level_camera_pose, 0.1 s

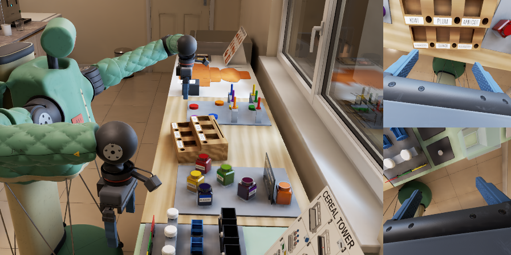R -147 568 685, 0 100 0, -17 0 -99, 110. L -13 582 1601, 1 100 0, -4 0 -100, 110. Base. Camera 860, 1 43 90, 100 -2 0
R463642421500600500483500401110 L497645650501600500496500400110 B500500500

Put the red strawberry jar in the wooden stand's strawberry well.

L497646648
